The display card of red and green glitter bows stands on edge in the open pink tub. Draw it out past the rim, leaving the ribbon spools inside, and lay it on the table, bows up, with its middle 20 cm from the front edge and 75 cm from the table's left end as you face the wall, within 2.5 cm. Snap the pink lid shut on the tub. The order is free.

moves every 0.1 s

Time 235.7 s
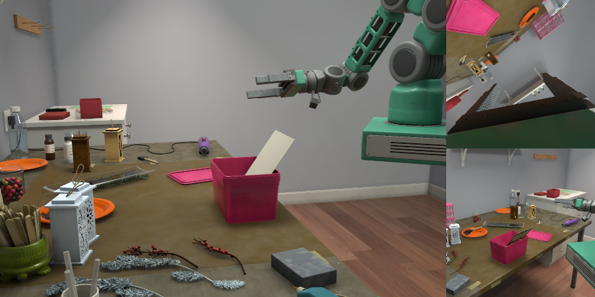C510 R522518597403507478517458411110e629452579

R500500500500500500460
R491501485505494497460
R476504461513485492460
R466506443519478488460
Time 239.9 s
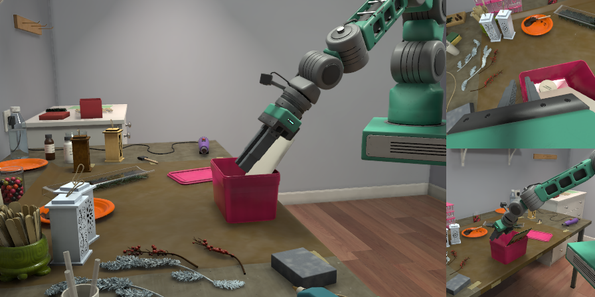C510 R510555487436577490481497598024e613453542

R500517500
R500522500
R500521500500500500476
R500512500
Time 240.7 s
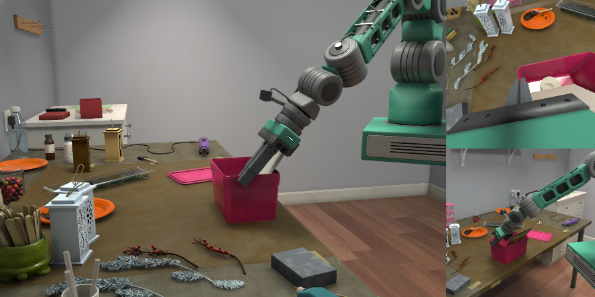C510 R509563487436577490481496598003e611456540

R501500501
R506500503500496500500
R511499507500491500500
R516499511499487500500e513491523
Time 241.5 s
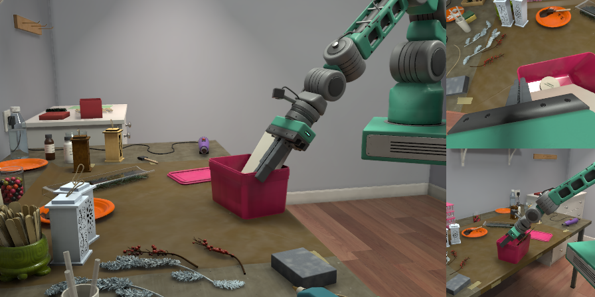C510 R520563495441576473453496588002e618451552

R514500512500488499522
R508499507499493500500
R503500503
hold
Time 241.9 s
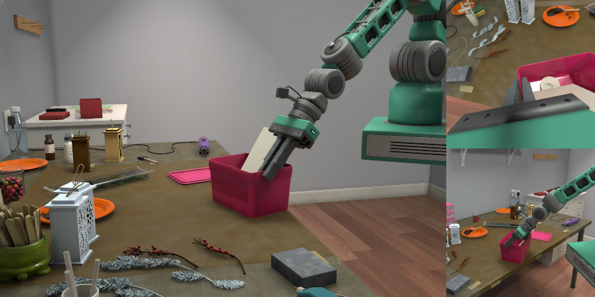C510 R523563497444576467446496584015e621450556

hold
hold
R500497500
R500481501
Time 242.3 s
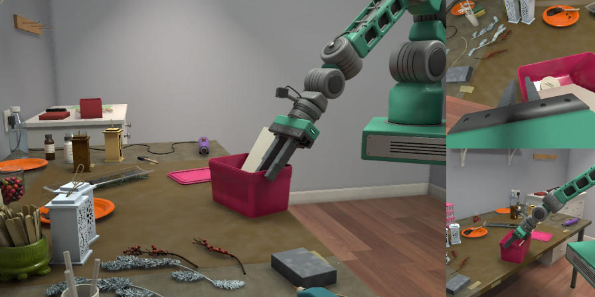C510 R523562497444576467446496584024e621450556

R501463503499502499516
R505449511496512497500
R511447521491524494500
R517452533486536493500
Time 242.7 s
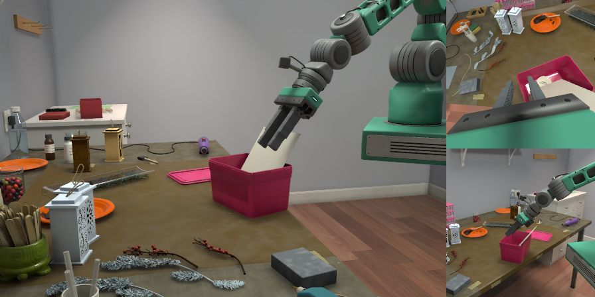C510 R526543502442576473464506593040e631444562

R521462542483543493500
R524471550481547494500e538499530
R525479552480547496500e535504530
R524487553479548499500e529507529
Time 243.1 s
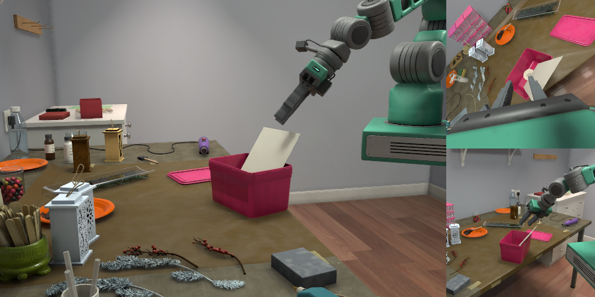C510 R535532521435576491525533591040e647442573

R520495550479547501500e518507523
R512507543479546503500
R506515536479544505500
R502513522487529504500
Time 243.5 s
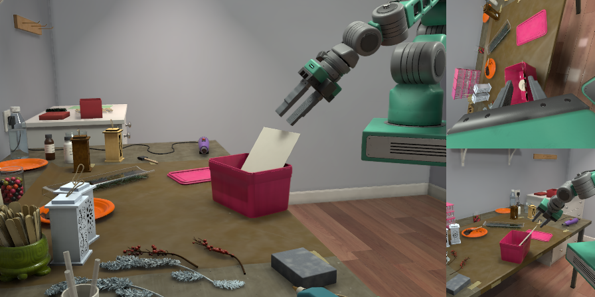C510 R539535537432573510567556549040e651445579

R501507509495512502500
R500501502
hold
hold
hold
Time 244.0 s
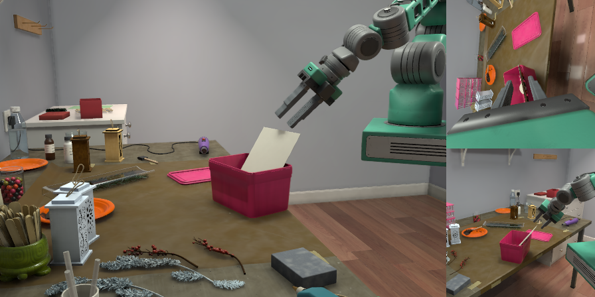C510 R539536538432572512568557545040e650445579

R495509497500500500460
R490518493
R487524492500501500500
R487522492499500501500
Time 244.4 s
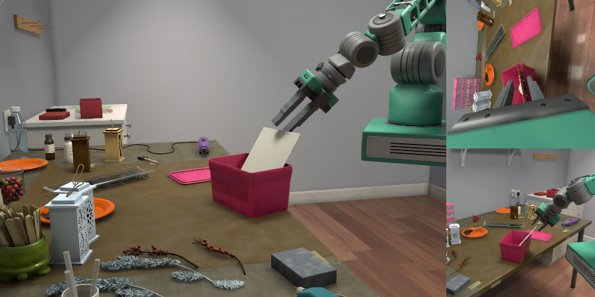C510 R536541536432572512569557545030e645445573

R492514495499500501500
hold
R500500499
hold
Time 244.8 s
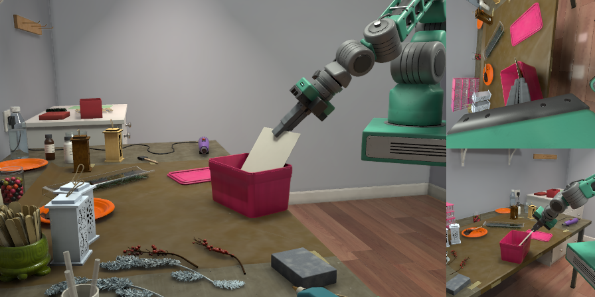C510 R534545535431572512568558544000e642446570

hold
hold
hold
R500485500e507500506
R499469499e512498511
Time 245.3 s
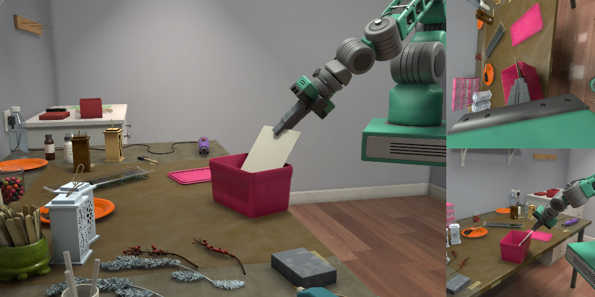C510 R534542535431572512568558544000e643446571

R497455498499500502500e516497516
R496451498498500503500
R496448498498500503500
R496449498498500503500
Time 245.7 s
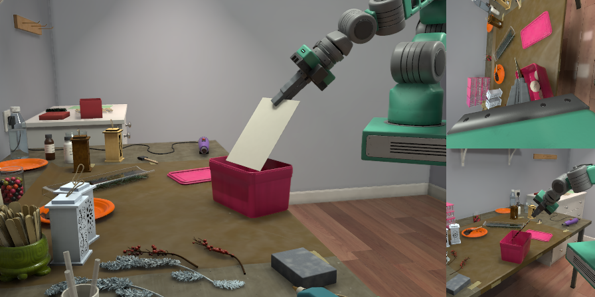C510 R533522534429570510566562543000e649444577

R497467498
hold
hold
R500500500
hold
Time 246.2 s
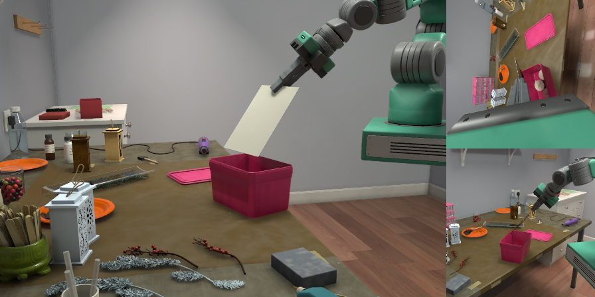C510 R532516534428569509565562543000e650443579

R494495488505496502500
R483487468514489503500
R474481450522482504500
R471479443527479505500
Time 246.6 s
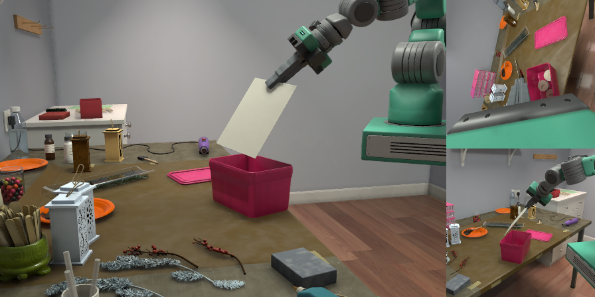C510 R527512523425565511557556560000e642440571

R471481442530478506500
R470485441534477506500
R470491441537477506500
R471497444540476506500
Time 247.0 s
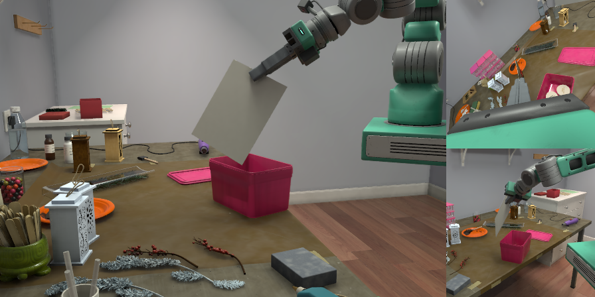C510 R515506500417555513531524592000e627440551

R473504448543476506500
R475512453545478506500
R479521459545480506500
R482529465546481506500
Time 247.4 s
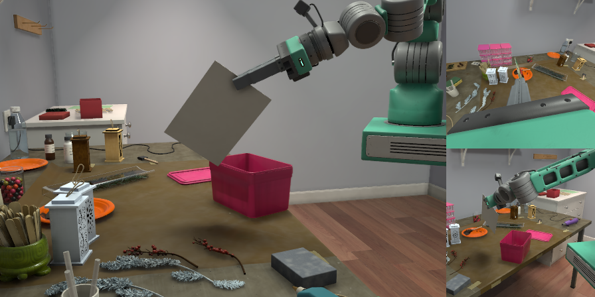C510 R505511481410540516501466594000e617449529

R486538472547483504500
R491548478548484502500
R496555483545486499500
R501561490542487496500
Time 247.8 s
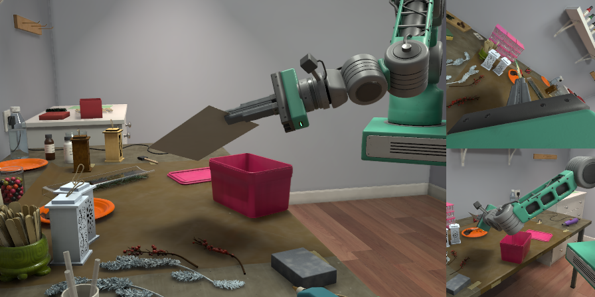C510 R501528472405527517486417554000e611464513

R505564495534490496500
R507565499522493497500
R509567502512496498500
R510565503
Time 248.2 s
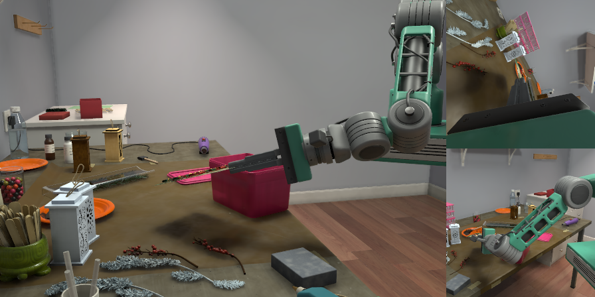C510 R504554471405526516477405520000e609481505

R509551503
R505527502
hold
hold
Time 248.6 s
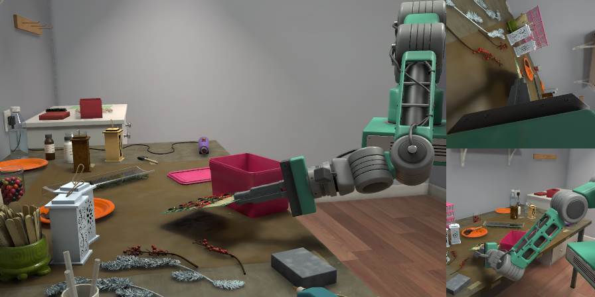C510 R506567471405526516477405519000e609490503

hold
R499510500500500499500
R498519501500501498520
R498518501
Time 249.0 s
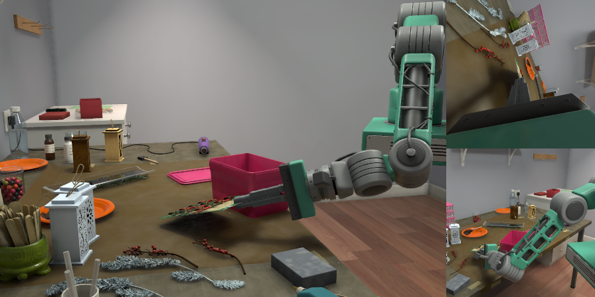C510 R506571472405527517476405519000e609492502

R499507500
hold
hold
hold
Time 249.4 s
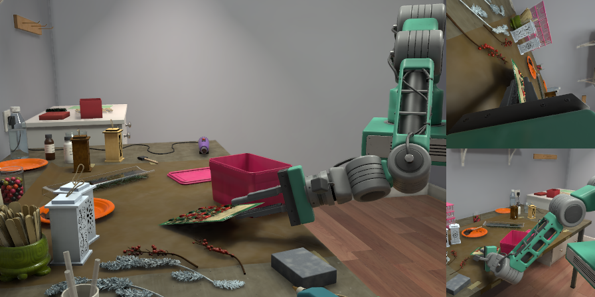C510 R505573472405528517476405520020e608494502

R500500501499500499536
R498504501493500492500e498484511
R497508502487500485500
R496509503483500480500
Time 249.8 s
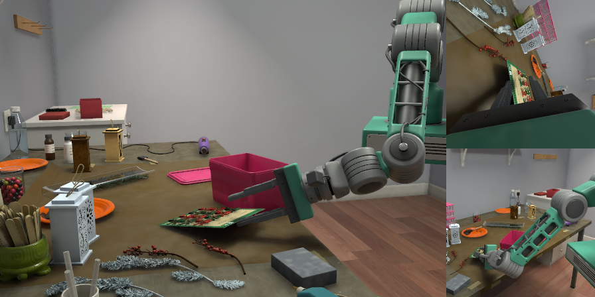C510 R505574472408538514467410528047e607488506

R498511503483500478500
R498509502483500478500
R499508501484500480500
R503506498489500486500
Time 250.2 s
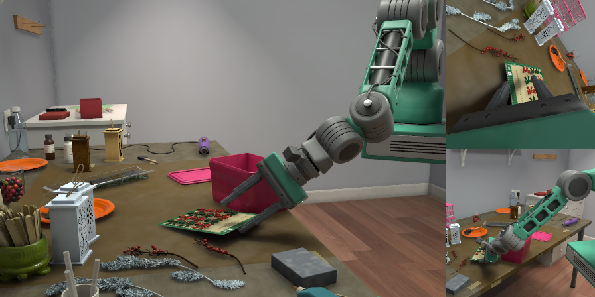C510 R504578473423563503445431546056e603473516

R507502494
R511501492
R511499491
R510500492
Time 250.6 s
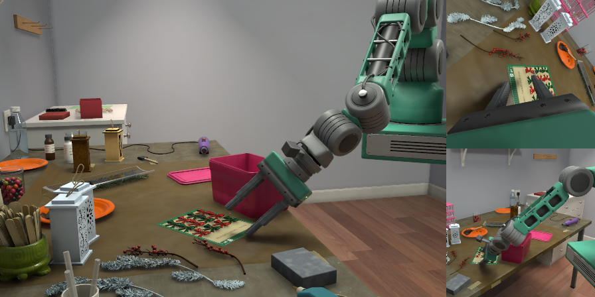C510 R508579470426568500441436549056e603471516

R509499492
R506500495
hold
hold
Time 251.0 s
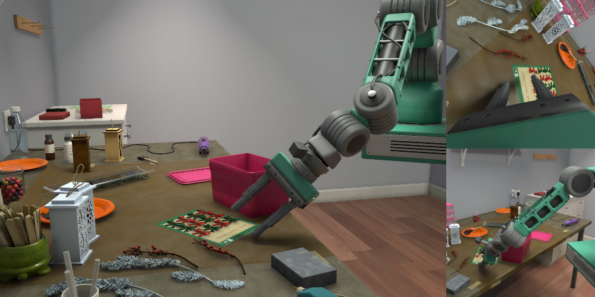C510 R510579468426568500441436549056e605471515

hold
R494477513498500499518
R487455527496501499500
R480444540492503498500
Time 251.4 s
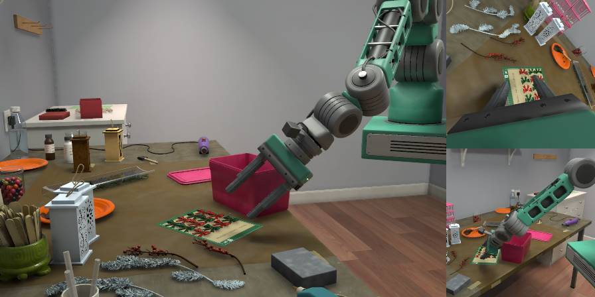C510 R507568474427568498441438551065e605463521

R478454547491504496500
R474462553489505495500
R472470557488506495500
R471479561487506495500
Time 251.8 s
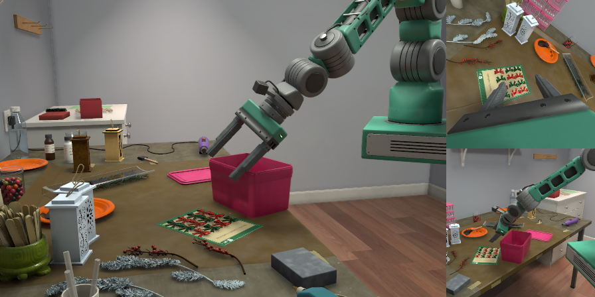C510 R497554495431572492441451564074e605449538

R469485562488506495500
R469492564489505495500
R469497564489505495500
R470503563489505495500
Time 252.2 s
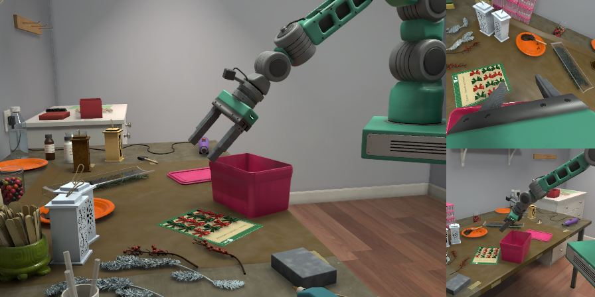C510 R485551520435575485443466575074e602446552

R470507563489505495500
R470513563490505494500
R469516562490505494500
R470522561490506494500
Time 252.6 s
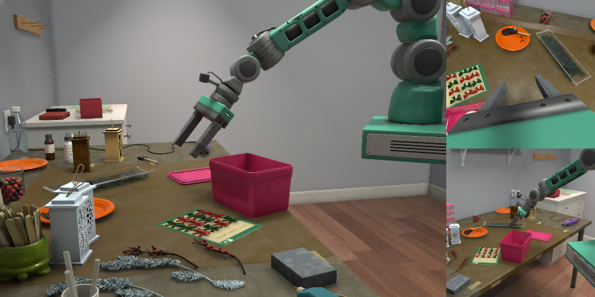C510 R472556545440577478447482583074e591450563

R471526560490506494500
R474531557490506494500
R474535555491505495500
R476542552493504496500
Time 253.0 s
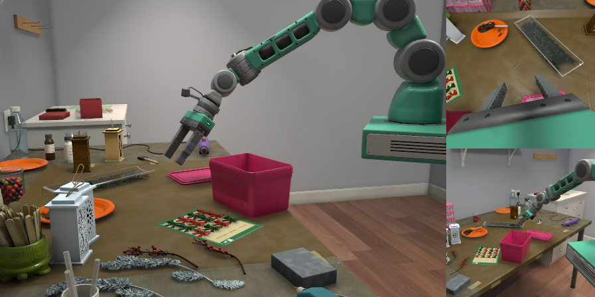C510 R462569568445579473452497588074e578464576

R478542545496502498500
R486529528
R494512511
R498500501500501501500
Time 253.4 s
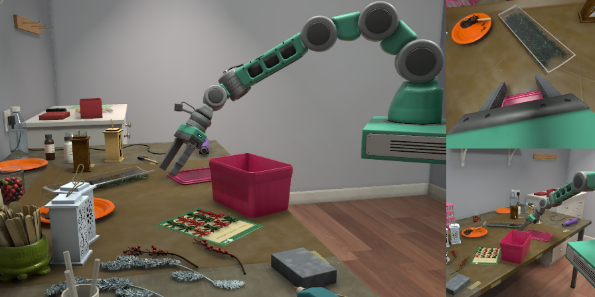C510 R457579578446579471453500588074e571478584

R500500499
hold
hold
hold
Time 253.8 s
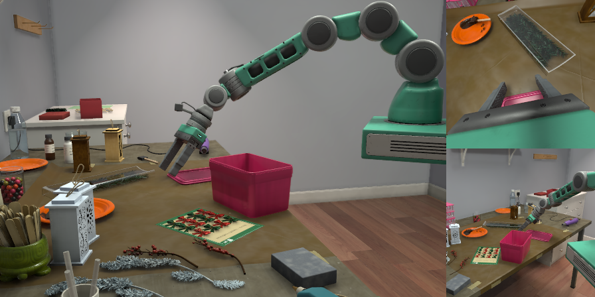C510 R457579577445579471454500589074e571478584

R501510500
R505519501500499500500
R516518503500496500500
R526507506500493500500
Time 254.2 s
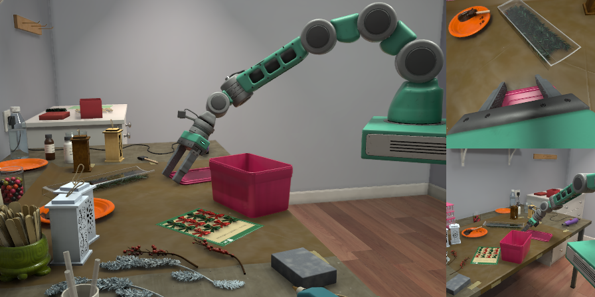C510 R460584578446579470451500587074e571480585

R533500507500491500500
R534500508500490500500
R534501508500489500500
R534501508500489499500
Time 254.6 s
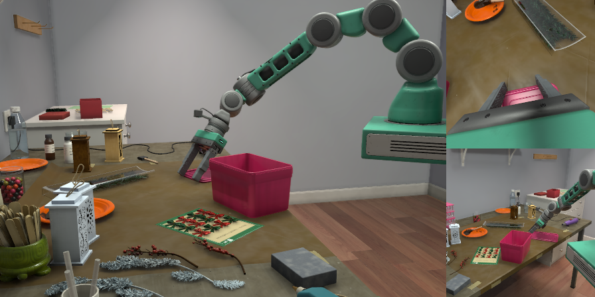C510 R474584581450578463439500579074e576476589

R533501509500489499500
R532501511500489499500e512497512
R533501513500489500500e512499513
R533501514500489500500e511500513
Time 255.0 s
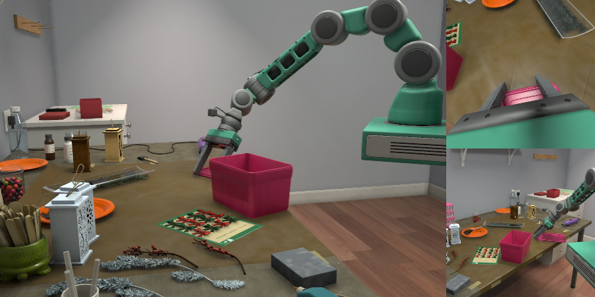C510 R487584586456578456428499570074e581474594

R532501515500488499500e510500514
R531500515500489499468
R523492511501493501500
R517483507504498504500
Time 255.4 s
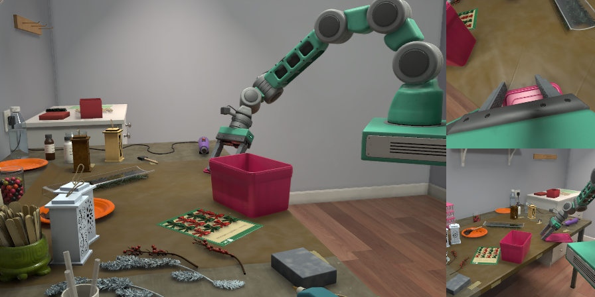C510 R498582591461579452421498561069e586472598

R522481509510502511500
R534487513517504517500
R547494516523504522500
R553499518527505523500
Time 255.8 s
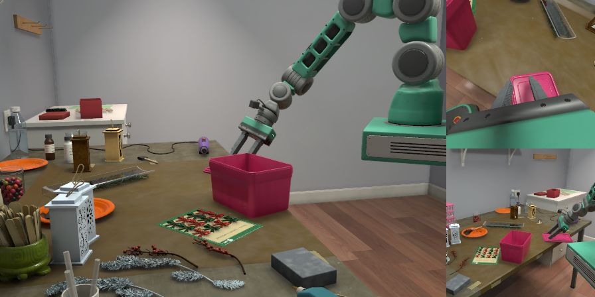C510 R512578596440576473428465560042e601458591

R555505520530506523500
R553508522532508522500
R539516521532508520500
R523523521531509518500
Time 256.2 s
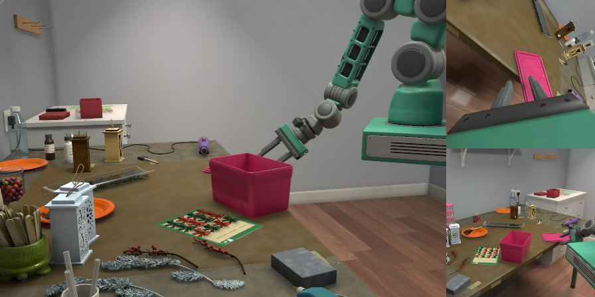C510 R530582604420559509449424542042e615456584

R509520516523507512500
R503511508511504506500
hold
hold
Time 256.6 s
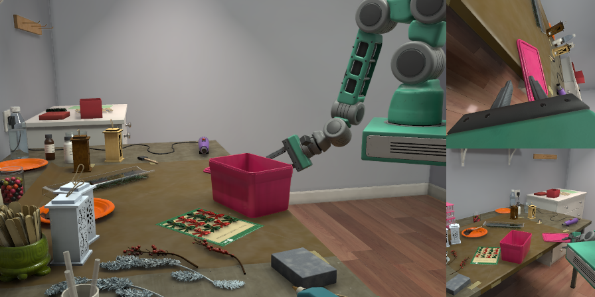C510 R532587607416550521458415532042e613466586

hold
R500500500
hold
R497500502
R489499509500501500500
R481499514500502500500
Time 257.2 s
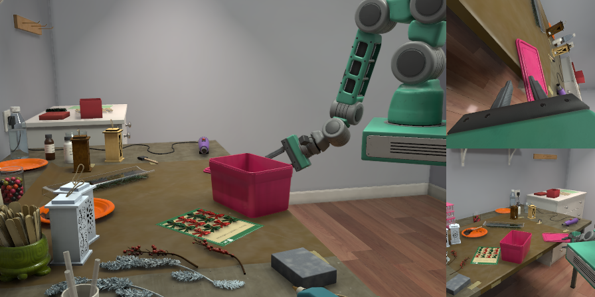C510 R530587608416550521458415533042e612466586

R475499514
R476497509
R483486505
R493476502500500500460
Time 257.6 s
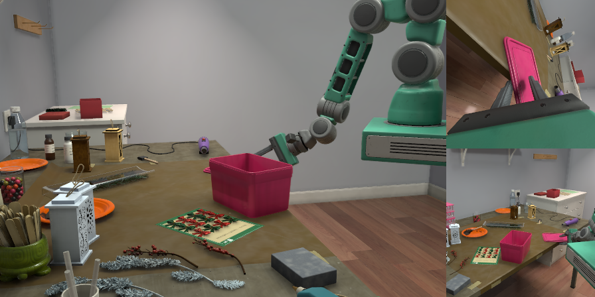C510 R521585612416550522458415533042e608465585

R497470503500500500460
R496470504500500500460
R494473505
R494477504500500500467
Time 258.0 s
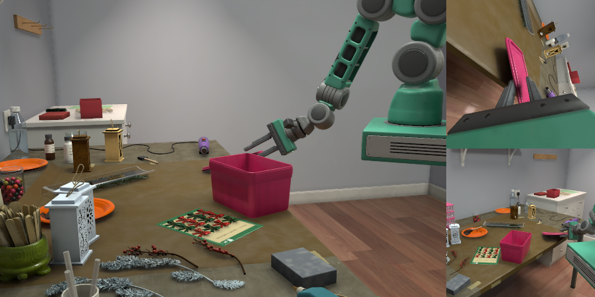C510 R520573614416550522458415533024e613456582

R496486503
R498495501
hold
hold
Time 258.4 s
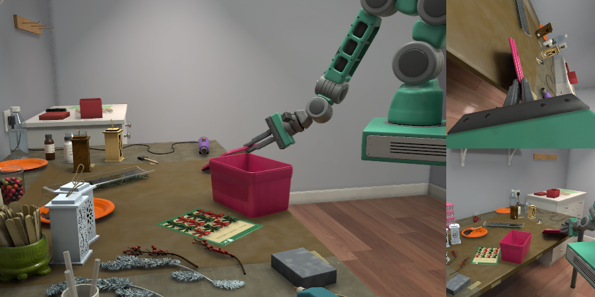C510 R519570614416550522459415533008e614454581

hold
hold
R497481487500492500500
R494462473500484501500
R493450463500480502500
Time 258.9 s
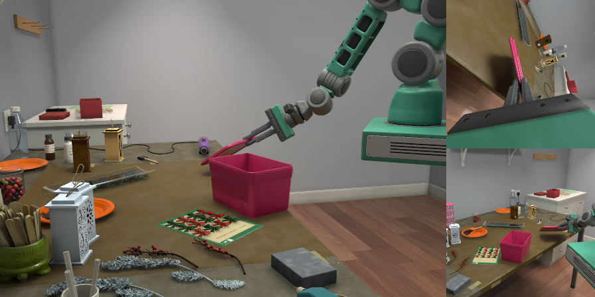C510 R518561608414549512455415527008e618451579

R494454457500479503500
R494458452500478503500
R495463447500477502500
R495470444500477502500
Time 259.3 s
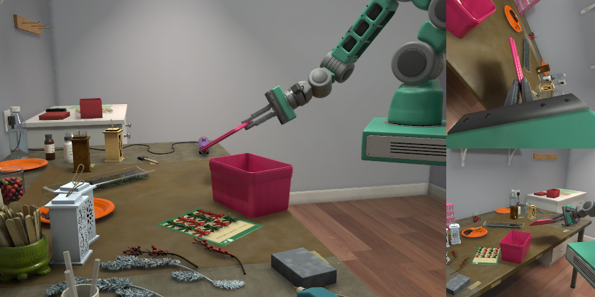C510 R516545589413547487451414513008e625445574

R496474440500477502500
R499480439499478502500
R501484436499477503500
R503490436499477503500
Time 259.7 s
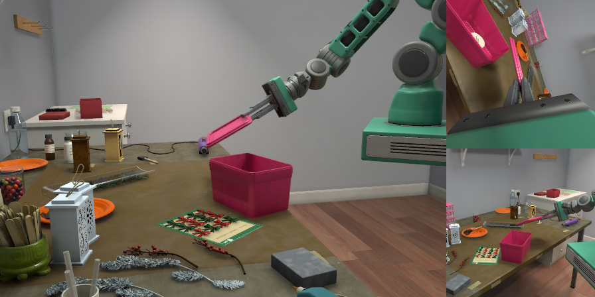C510 R515538565419544461452412499008e626443572

R505495436500476502500
R508501437500475502500
R510506437500474503500
R512513439499474503500
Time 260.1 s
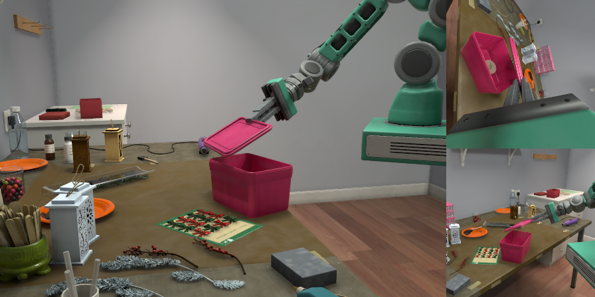C510 R518539540435543437458411483008e620445573

R511516445499475502500
R508512464499483501500
R503505485500492501500
R502500497
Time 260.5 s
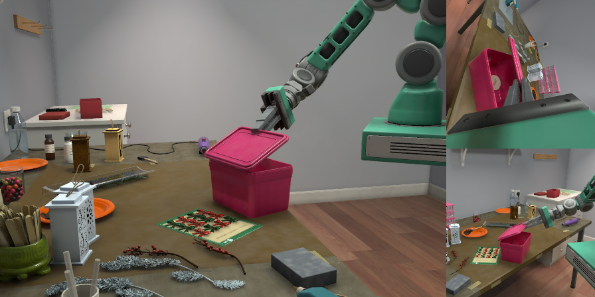C510 R521542528448541425463410476008e611450575

hold
hold
hold
R502506502499501501500
R504511504498501502522
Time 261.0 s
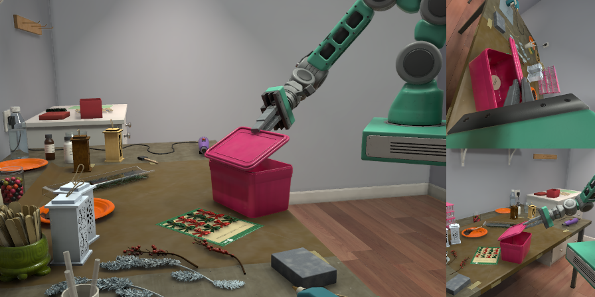C510 R521543528448541425464410476008e611451575

R504510504
hold
R501500500499500500500
hold
